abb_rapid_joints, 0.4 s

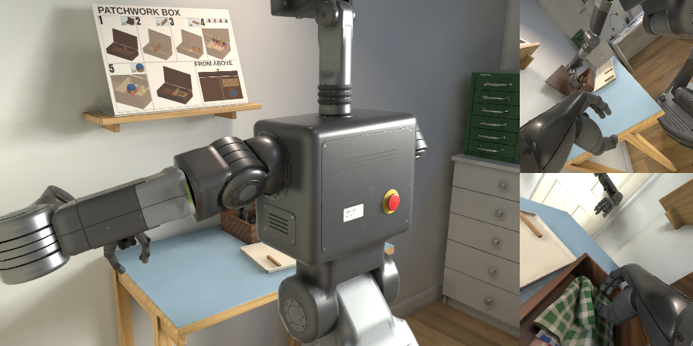R joints 59 21 -32 30 98 -88 -107, 580 -186 54, 11 39 -91, -10 92 38, 22, tips 15 28 124, 24 65 125, 6 66 125, -10 40 66, -22 40 58. L joints 29 79 -39 105 -52 67 100, 342 301 132, 1 -24 -97, -3 97 -24, 40, tips 15 -19 124, 24 -74 125, 6 -75 125, -10 -40 66, -21 -39 59. Torso joints 321. Base. Camera -631 630 604, 79 -56 -26, -59 -81 -2
T_ROB_R: MoveAbsJ [58.9,20.6,-32.2,29.7,97.9,-87.9,-106.6], vmax, fine, tool0;
T_ROB_R: g_MoveTo 22.1;
T_ROB_R: Set_thumb [14.9,28.3,124.1];
T_ROB_R: Set_index [23.8,65.3,125.3];
T_ROB_R: Set_middle [6.4,65.5,125.1];
T_ROB_R: Set_ring [-10.0,40.1,66.1];
T_ROB_R: Set_little [-21.8,39.8,58.3];
T_ROB_L: MoveAbsJ [29.4,78.7,-39.2,104.7,-52.1,66.9,99.5], vmax, fine, tool0;
T_ROB_L: g_MoveTo 39.9;
T_ROB_L: Set_thumb [15.0,-19.5,124.1];
T_ROB_L: Set_index [23.6,-73.8,125.4];
T_ROB_L: Set_middle [6.1,-74.8,125.1];
T_ROB_L: Set_ring [-9.6,-40.3,66.1];
T_ROB_L: Set_little [-20.8,-39.4,59.2];
Set_torso [321.5];
Set_base [0.0,0.0,0.0];

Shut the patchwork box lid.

T_ROB_R: MoveAbsJ [58.3,21.8,-31.8,33.5,98.0,-88.2,-103.8], vmax, fine, tool0;
T_ROB_R: g_MoveTo 22.5;
T_ROB_R: Set_thumb [14.8,27.7,124.1];
T_ROB_R: Set_index [23.7,65.3,125.1];
T_ROB_R: Set_middle [6.6,65.6,125.2];
T_ROB_R: Set_ring [-10.1,40.3,65.7];
T_ROB_R: Set_little [-20.9,39.7,59.5];
T_ROB_L: g_MoveTo 40.0;
T_ROB_L: Set_thumb [15.2,-19.3,124.1];
T_ROB_L: Set_index [23.6,-73.7,125.4];
T_ROB_L: Set_middle [6.1,-74.9,125.1];
T_ROB_L: Set_ring [-9.7,-40.3,66.2];
T_ROB_L: Set_little [-21.0,-39.5,58.7];
Set_base [0.0,0.1,0.0];
